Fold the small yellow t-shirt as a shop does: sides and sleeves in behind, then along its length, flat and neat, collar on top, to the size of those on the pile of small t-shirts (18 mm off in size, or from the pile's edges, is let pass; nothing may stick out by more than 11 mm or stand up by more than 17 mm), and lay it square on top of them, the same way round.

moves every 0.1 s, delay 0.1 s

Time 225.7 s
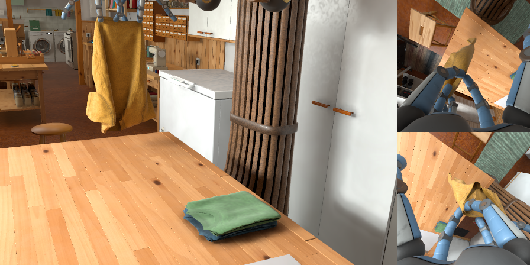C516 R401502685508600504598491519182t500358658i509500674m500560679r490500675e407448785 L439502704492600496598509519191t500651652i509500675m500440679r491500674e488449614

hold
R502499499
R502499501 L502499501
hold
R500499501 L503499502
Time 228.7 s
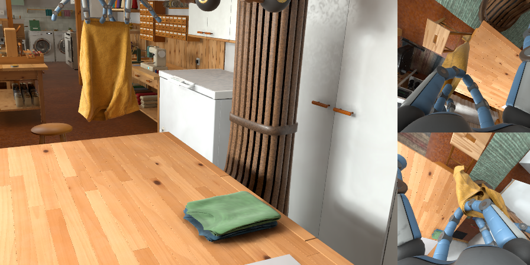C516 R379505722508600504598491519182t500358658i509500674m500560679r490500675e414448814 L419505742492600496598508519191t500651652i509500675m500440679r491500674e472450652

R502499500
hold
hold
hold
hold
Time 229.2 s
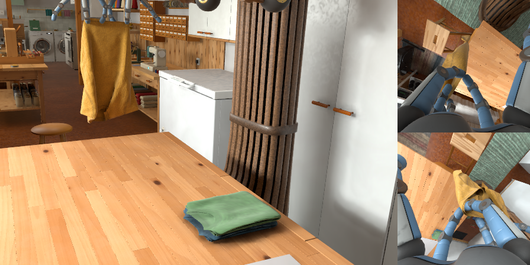C516 R379505722508600504598491519182t500358658i509500674m500560679r490500675e414448814 L420505742492600496598508519191t500651652i509500675m500440679r491500674e472450652

hold
hold
hold
hold
hold
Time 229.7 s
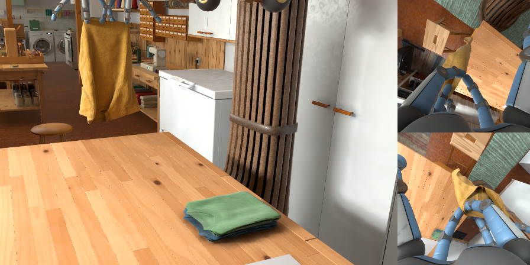C516 R379505722508600504598491519182t500358658i509500674m500560679r490500675e414448814 L419505742492600496598508519191t500651652i509500675m500440679r491500674e472450652

hold
hold
hold
hold
hold
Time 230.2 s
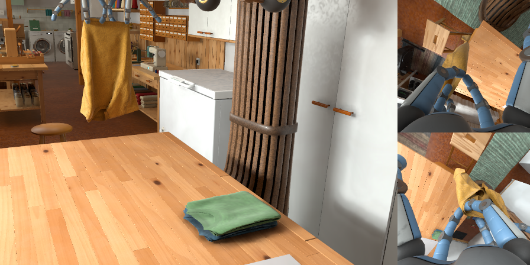C516 R379505722508600504598491519182t500358658i509500674m500560679r490500675e414448814 L419505742492600496598508519191t500651652i509500675m500440679r491500674e472450652

hold
hold
hold
hold
hold
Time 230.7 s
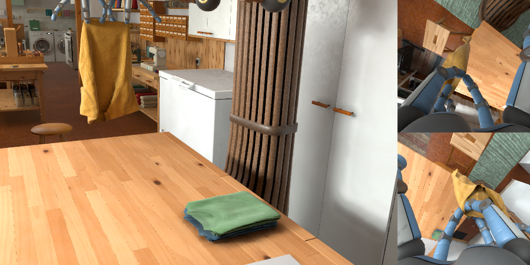C516 R379505722508600504598491519182t500358658i509500674m500560679r490500675e414448814 L419505742492600496598508519191t500651652i509500675m500440679r491500674e472450652

hold
hold
hold
hold
hold
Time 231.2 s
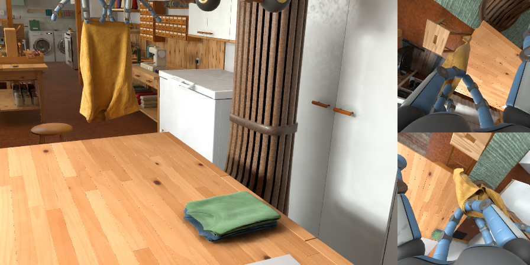C516 R379505722508600504598491519182t500358658i509500674m500560679r490500675e414448814 L419505742492600496598508519191t500651652i509500675m500440679r491500674e472450652

hold
hold
hold
hold
hold
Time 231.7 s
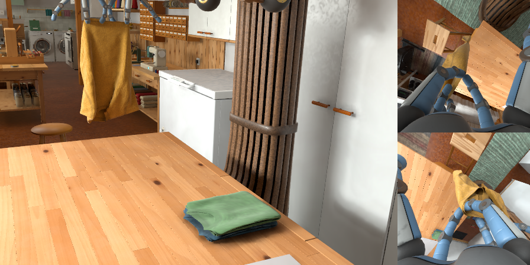C516 R379505722508600504598491519182t500358658i509500674m500560679r490500675e414448814 L419505742492600496598508519191t500651652i509500675m500440679r491500674e472450652

hold
hold
hold
hold
hold
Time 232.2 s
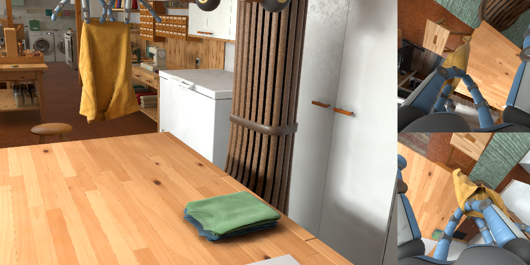C516 R379505722508600504598491519182t500358658i509500674m500560679r490500675e414448814 L419505742492600496598508519191t500651652i509500675m500440679r491500674e472450652

hold
hold
hold
hold
hold
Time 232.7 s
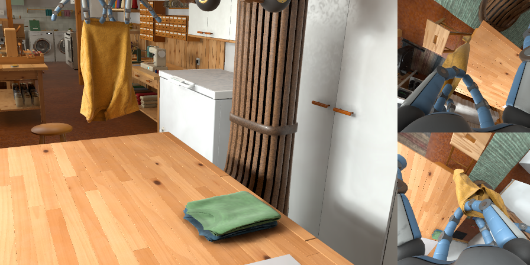C516 R379505722508600504598491519182t500358658i509500674m500560679r490500675e414448814 L419505742492600496598508519191t500651652i509500675m500440679r491500674e472450652

hold
hold
R501501499500501501500 L503500500
R501503499 L503502500
R501505499 L503506500500499501500
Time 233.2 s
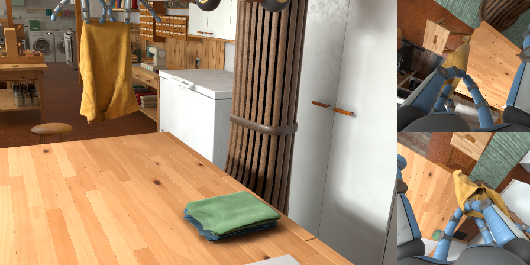C516 R378506722507600504598492518182t500358658i509501674m500560679r490500675e414448815 L420505742492600496598508519191t500651652i509500675m500440679r491500674e472450652

R502508499 L503509499
R503512498e497506497 L503512499500500500500
R503515498e497507497 L503515498
R503518497e497510498 L504519498
R503521497 L504522497
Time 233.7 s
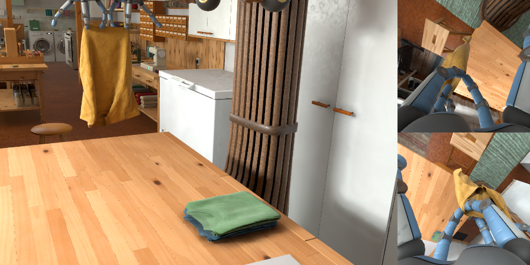C516 R379513721508600504598492518182t500358658i509501674m500560679r490500675e413452815 L420513741492600496598509519191t500651652i509500675m500440679r491500674e472454651

R504523495 L504524495
R505527494 L505527494e499515494
R505530493 L505529493e500515492
R506531491500500500500 L506531491e500518491
R507531490 L508533490e501519489
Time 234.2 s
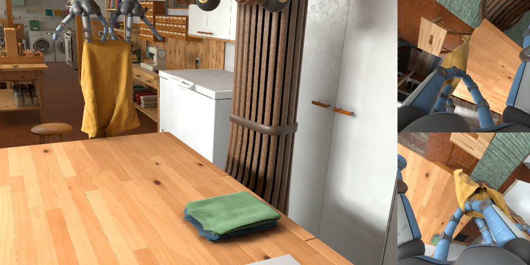C516 R380529718508600504598492518182t500358658i509501674m500560679r490500675e411460813 L422529738492600496598509519191t500651652i509499675m500440679r491500674e471462646

R508532488e495517490 L508532488e501519489
R508532489e495517490 L508532488e502520489
R508530488e495518489 L508530488e503517488
R509529486e495519487 L509530486e504517486
R510527484e495518486 L510527485e505515486
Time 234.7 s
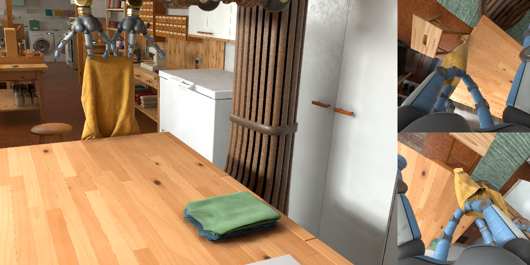C516 R384546711508600504598491518182t500358658i509501674m500560679r490500675e408469808 L425546732492600496598509519191t500651652i509499675m500440679r491500674e473471639

R511526482e495518484 L511527482
R512525479e495517481 L512525479e503507491
R513525477e495516479 L513526476e509517479
R514524475e495516476 L514524475e512521474
R514524473e496517473 L515524473e512516475
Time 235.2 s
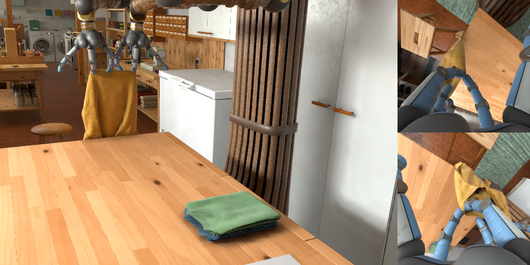C516 R389561700508600504598491518182t500358658i509501674m500560679r490500675e406477798 L431561720492600496598509519191t500651652i509499675m500440679r491500674e478479627

R515523472e497517474 L515524472
R515523472e497515471 L515523471
R515522472 L516522472
R515522472 L516522472
R515521471 L515521471
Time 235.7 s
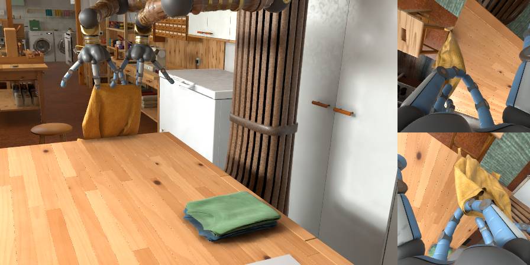C516 R397574684508600504598491518182t500358658i509501674m500560679r490500675e405486783 L438574705492600496598509519191t500651652i509499675m500440679r491500674e486486613

R515521472 L515522472e517510478
R515521473 L515521473e517507479
R515520473 L515521473e517507480
R516521473 L515521473
R514520473 L515520473
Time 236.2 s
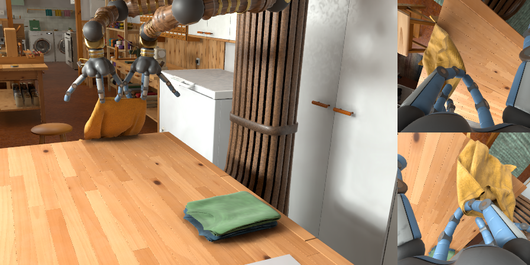C516 R405587668508600504598491518182t500358658i509501674m500560679r490500675e406494768 L447587688492600496598509519191t500651652i509499675m500440679r491500674e496490601

R514520473e506512469 L515520473
R515519472e507511468 L515520472
R515518472e508512468 L515519472
R515518473 L515519473
R514517474 L514518474e520504484
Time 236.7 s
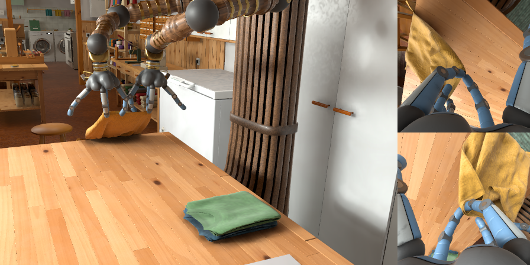C516 R412598653508600504598491518182t500358658i509501674m500560679r490500675e410500752 L454598673492600497598509519191t500651652i509499675m500440679r491500674e508495591

R513515476 L513515476
R512514479 L512514478
R510512482 L511513481
R509510483 L510510484
R509508486 L508508486e510500493
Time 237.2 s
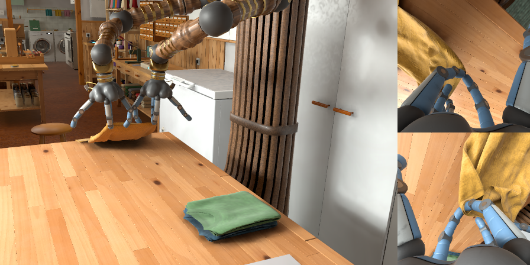C516 R417605642508600504598491518182t500358658i509501674m500560679r490500675e415505740 L459605663492600497598509519191t500651652i509499675m500440679r491500674e518497584

R507507488 L507507488
R505505491 L505505491
R504504494e505501488 L505505493
R504502496 L504503495
R502501498 L502501498
